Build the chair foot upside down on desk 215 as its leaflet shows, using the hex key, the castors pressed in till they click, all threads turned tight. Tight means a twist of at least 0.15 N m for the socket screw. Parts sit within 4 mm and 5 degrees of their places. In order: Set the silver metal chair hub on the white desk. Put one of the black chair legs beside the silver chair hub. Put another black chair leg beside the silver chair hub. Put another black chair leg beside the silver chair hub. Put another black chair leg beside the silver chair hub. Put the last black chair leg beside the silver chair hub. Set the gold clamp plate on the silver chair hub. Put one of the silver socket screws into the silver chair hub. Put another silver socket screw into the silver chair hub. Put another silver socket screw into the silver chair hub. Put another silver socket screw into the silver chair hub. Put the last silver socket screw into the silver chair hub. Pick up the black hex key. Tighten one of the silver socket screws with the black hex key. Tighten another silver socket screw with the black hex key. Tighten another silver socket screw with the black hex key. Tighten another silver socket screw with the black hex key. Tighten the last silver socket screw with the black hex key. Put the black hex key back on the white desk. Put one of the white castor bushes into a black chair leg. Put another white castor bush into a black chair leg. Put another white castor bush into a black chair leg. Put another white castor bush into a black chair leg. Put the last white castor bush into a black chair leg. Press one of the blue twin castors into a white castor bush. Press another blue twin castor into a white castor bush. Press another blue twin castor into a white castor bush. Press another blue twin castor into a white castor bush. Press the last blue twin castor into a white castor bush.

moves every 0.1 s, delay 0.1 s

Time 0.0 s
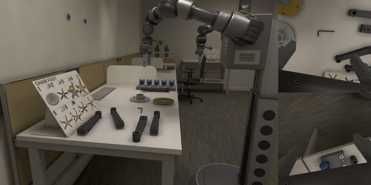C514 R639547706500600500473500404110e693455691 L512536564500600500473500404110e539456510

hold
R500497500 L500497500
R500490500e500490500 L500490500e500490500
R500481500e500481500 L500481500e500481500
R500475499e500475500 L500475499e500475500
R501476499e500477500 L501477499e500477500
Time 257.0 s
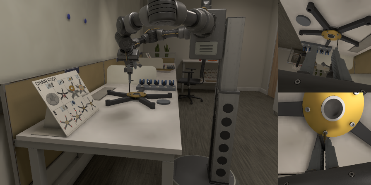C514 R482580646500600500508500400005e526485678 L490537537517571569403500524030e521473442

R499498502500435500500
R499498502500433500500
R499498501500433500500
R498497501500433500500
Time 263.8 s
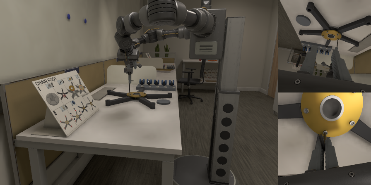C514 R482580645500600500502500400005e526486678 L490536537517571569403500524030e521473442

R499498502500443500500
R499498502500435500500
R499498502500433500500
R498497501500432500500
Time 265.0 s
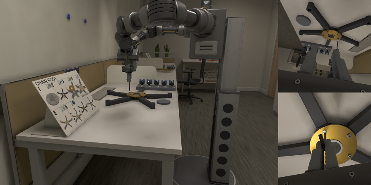C514 R480578646500600500559500581005e524475674 L490536537517571569403500524030e521473442

R500498497500433500500e500499501
R500497498500433500500e500498500
R501497497500432500500e500499500
R502499498500432500500e500498500
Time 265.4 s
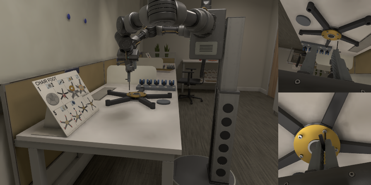C514 R480577645500600500476500597005e524474673 L490536537517571569403500524030e521473442

R502498498500432500500e500496499
R501498499500432500500e500497499
R502498499500433500500e500497499
R502498500500433500500e501500502
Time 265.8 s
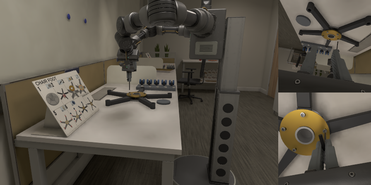C514 R480576644500600500410500543005e524473673 L490536537517571569403500524030e521473442

R503497500500435500500
R503498500500443499500
R502497500500454499500
R501499500500472499500
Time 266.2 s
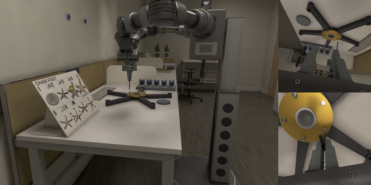C514 R481576644500600500406500465005e524471673 L490536537517571569403500524030e521473442

R500499501
hold
hold
hold
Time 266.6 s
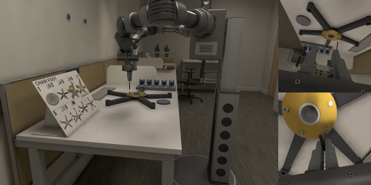C514 R481575644501600500414501449005e524469672 L490537537517571569403500524030e521473442

R500508500
R500515500500501500500
R501516500
R500510500
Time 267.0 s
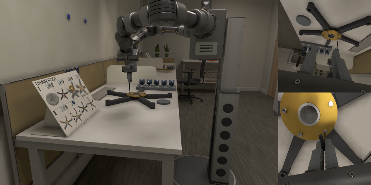C514 R481579644501600500413501450005e524471671 L490537537517571569403500524030e521473442

hold
R500502500
R500503500
R500505500
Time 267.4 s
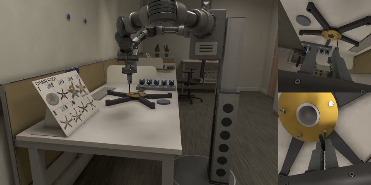C514 R481581644501600500413500450005e523473671 L490536537517571569403500524030e521473442

R501505501500500500500
hold
hold
R500501500500512500500
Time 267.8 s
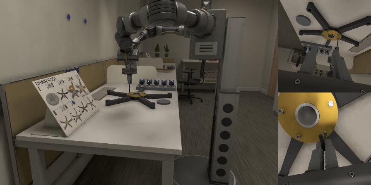C514 R481582644500600499413500450005e523474671 L490536537517571569403500524030e521473442

R499501500500526500500
R499501500500544500500
R498501500500557500500
R498501501500565500500
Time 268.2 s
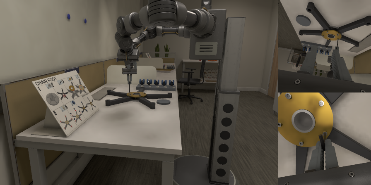C514 R481582644500600500401500486005e524476672 L490537537517571569403500524030e521473442

R498501501500567500500
R498501502500567500500
R498501502500566500500
R499501503500567501500
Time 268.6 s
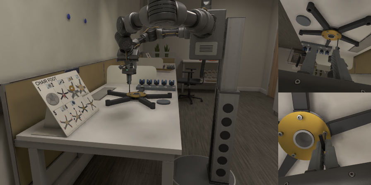C514 R480582644500600500425500566005e525483674 L490537537517571569403500524030e521473442

R499501503500567501500
R500501503500567501500
R500501503500566500500e501507501
R500501503500567500500e499500499
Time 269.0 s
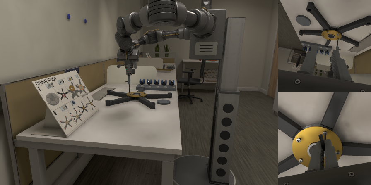C514 R480582645499600500501500600005e526489677 L490536537517571569403500524030e521473442

R501501503500567500500e501498501
R501501503501566500500e500500500
R502501503500566500500e499500501
R502501502500566500500e499500500
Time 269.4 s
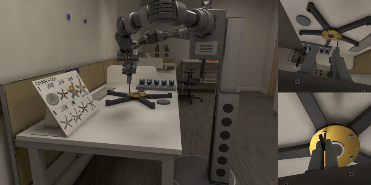C514 R480582646500600500577500564005e526489677 L490537537517571569403500524030e521473442

R502501502501567500500e500501500
R502501501501566500500e500498499
R502501501501566500500
R503501500501567500500e501498500
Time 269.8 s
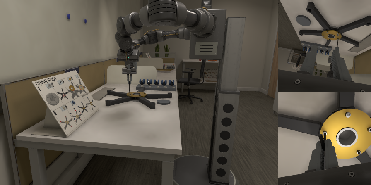C514 R481582646500600500599500484005e526489678 L490536537517571569403500524030e521473442

R502501500500565500500e500499500
R502501500500557500500e500497500
R501501500500546500500
R501501500500529500500
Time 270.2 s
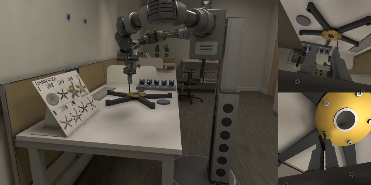C514 R482582646501600500559500419005e526488678 L490537537517571569403500524030e521473442

hold
R501501501501505501500
hold
hold
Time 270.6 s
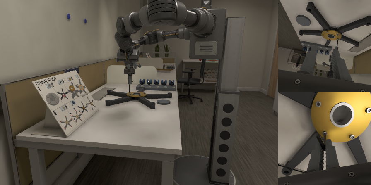C514 R482582646501600500544499410007e527489678 L490537537517571569403500524030e521473442

hold
R501501501501488500500
R500501502501477500500
R500497502501479500500
R501493501501488500500
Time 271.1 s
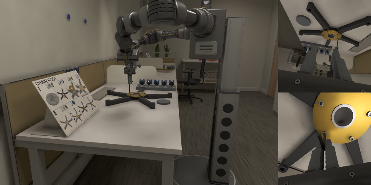C514 R482582646501600500556500417005e526489678 L490536537517571569403500524030e521473442

R501490500500489500500
R501491498500483500500e497486498
R500492494500469500500e497485495
R500494490500457500500e496486492
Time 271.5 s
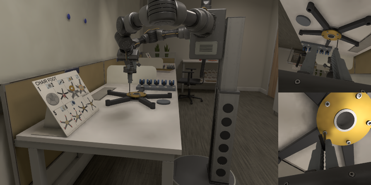C514 R482580646500600500570500429005e526485678 L490537537517571569403500524030e521473442

R500495489500449500500e495486491
R501496490500447500500
R501496491500447500500
R501497491500448499500
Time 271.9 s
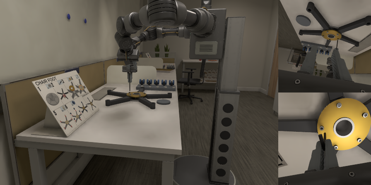C514 R482578642500600501598500482005e525480675 L490537537517571569403500524030e521473442

R501497490500448499500
R500498490499448500500
R500497490499448500500e497485489
R501498490499448500500
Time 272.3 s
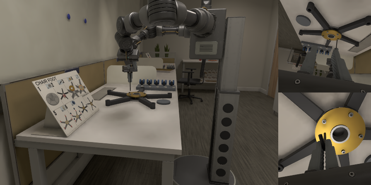C514 R482577638500600500588499548005e523476671 L490537537517571569403500524030e521473442

R501497490500448500500e497490489
R501498490500447500500e498496493
R500498490500448500500e498499493
R500499491500448500500e498499493
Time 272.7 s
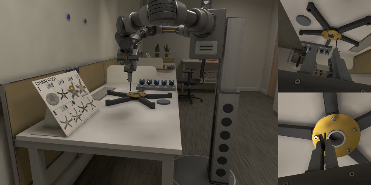C514 R482576635501600500538500593005e522472667 L490536537517571569403500524030e521473442

R500498491500447500500e499498496
R501498490499447500500e499496495
R502499490499448500500e499499496
R501498490500447500500e498497492
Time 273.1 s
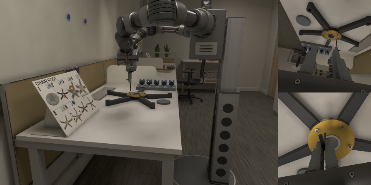C514 R482576631500600500471500596005e522471665 L490537537517571569403500524030e521473442

R501499490500447500500e498500493
R500499490500447500500e498498491
R501499490500448500500e499499495
R501499491500451500500
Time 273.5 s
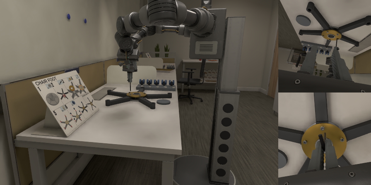C514 R483575627500600500416500555005e521471662 L490536537517571569403500524030e521473442

R501498494500467500500
R500499497500485500500
hold
hold
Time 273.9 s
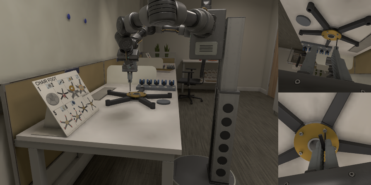C514 R483575625500600500401500512005e521469659 L490536537517571569403500524030e521473442

hold
R501508501499488500500e500510505
R502515502499477501500e500514506
R502516502499479501500
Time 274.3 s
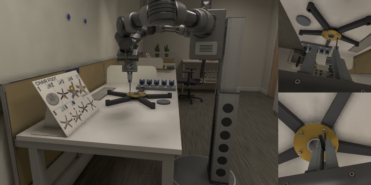C514 R483575625500600500400500508005e521470659 L490536537517571569403500524030e521473442

R501510501
R500504500
R501503500
R500503500
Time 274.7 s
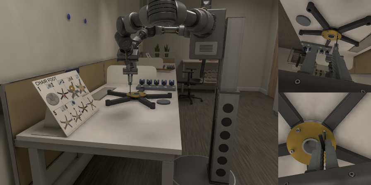C514 R483580625499600499401499489005e520474660 L490537537517571569403500524030e521473442

R500505500
R500504500
hold
hold
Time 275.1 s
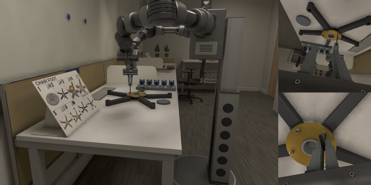C514 R483581625500600499401499489005e520475660 L490536537517571569403500524030e521473442

R500501500500512500500
R499501500500525500500
R498501501499543500500
R498501501499556500500
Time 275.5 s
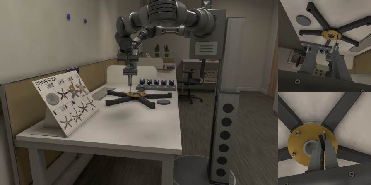C514 R483581625499600499400499503005e520476661 L490537537517571569403500524030e521473442

R498501502499564500500
R498501502500567500500
R499501502500566500500
R499501502500566500500
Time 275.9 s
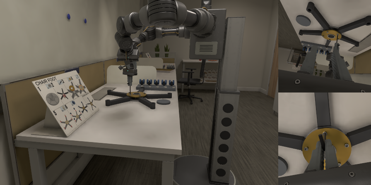C514 R482581625499600499430500572005e521482663 L490536537517571569403500524030e521473442

R499501503500566500500
R500501503500566500500
R500501503500566501500e501510502
R501501503500566501500e500504501
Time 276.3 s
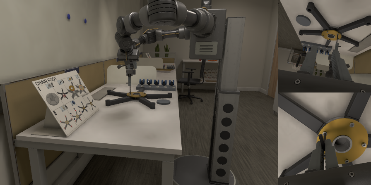C514 R482581626499600500508500600005e522488665 L490536537517571569403500524030e521473442

R501501503500567500500e499495499
R502501503500566500500e498493498
R502501502501565500500e499493497
R502501502501565500500e499497498
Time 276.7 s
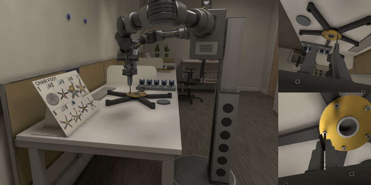C514 R483581627500600501581500558005e522488665 L490537537517571569403500524030e521473442

R502501501500566500500e499501499
R502501501500566500500e499500499
R502501500500566500500e500500500
R502501500500566500500e499500499
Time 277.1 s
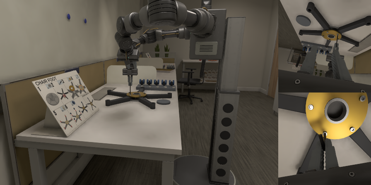C514 R483581627500600501597500478005e522487665 L490536537517571569403500524030e521473442

R502501499500565500500e500500500
R502501499500564499500
R501501499500557499500e500501499
R501500499500545500500
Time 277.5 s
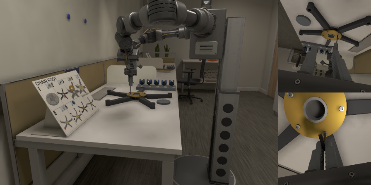C514 R484581626501600500547500412005e522487666 L490536537517571569403500524030e521473442

R501497500500527500500e500494501
R501493500500510500500
R500492501500490499500
R501495501501474500500
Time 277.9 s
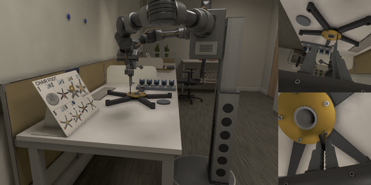C514 R484581626501600499508499400005e522486666 L490537537517571569403500524030e521473442

R500497501500456500500
R499498502500443500500
R498498502500436500500
R498498502500433500500
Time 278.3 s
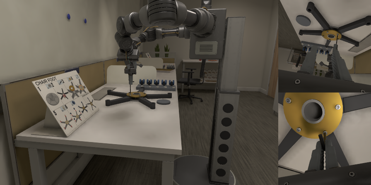C514 R484579627501600500554500416005e522483665 L490536537517571569403500524030e521473442

R498497501500433500500
R498497501500432500500
R498497500500433500500e498480491
R497498500500432500500e499487493
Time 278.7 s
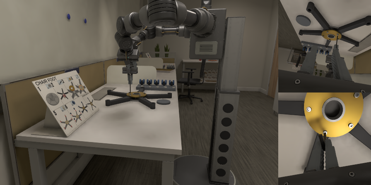C514 R483578627501600501599499487005e521477663 L490536537517571569403500524030e521473442

R498498499500432500500e499491496
R499498499500433500500e500496499
R498496498500433501500e500495499
R500499498500433500500e500500502
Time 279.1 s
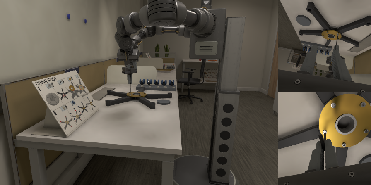C514 R482577627500600501573500568005e521472661 L490536537517571569403500524030e521472442

R499497498500433500500e500497500
R500499498500433500500e500498500
R500498498500433500500e501499503
R501497497500433500500e501498503
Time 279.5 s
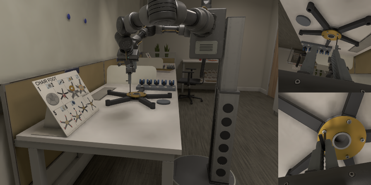C514 R482577626499600500494500600005e521472660 L490537537517571569403500524030e520473442

R502497498500432500500e501497502
R502497498500433500500e500498500
R502499499500432500500e500499501
R502498499500432500500e500499501
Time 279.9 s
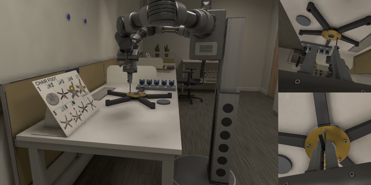C514 R483576625499600499419500559005e521471661 L490536537517571569403500524030e521473442

R503498500500433500500e500497499
R502497500500435500500e500498500
R502498501500443500500
R502499501500454500500
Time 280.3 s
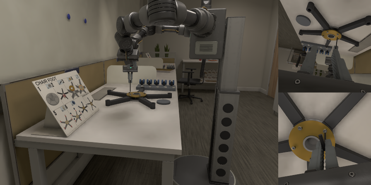C514 R483575625500600499403500476005e521470661 L490536537517571569403500524030e521473442

R501499501500473500500
R501500501500488500500
hold
hold
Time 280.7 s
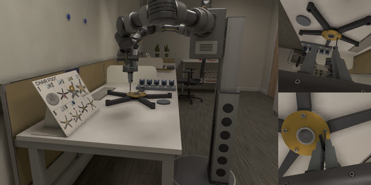C514 R484575625500600499422499438005e521468660 L490537537517571569403500524030e520473442

R500499500
hold
hold
hold
R500499500
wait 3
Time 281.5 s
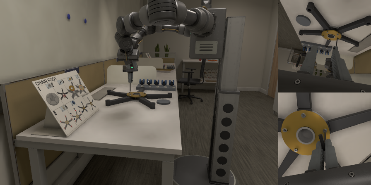C514 R484575625500600499422499438005e521468660 L490536537517571569403500524030e521472442

R500508500500501500500
R500515500
R500516500
R500510500500501500500
hold
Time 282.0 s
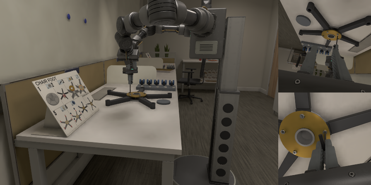C514 R484579625501600499421500438005e520471659 L490537537517571569403500524030e521473442

R500502500
R500503500
R500505500
R500504500
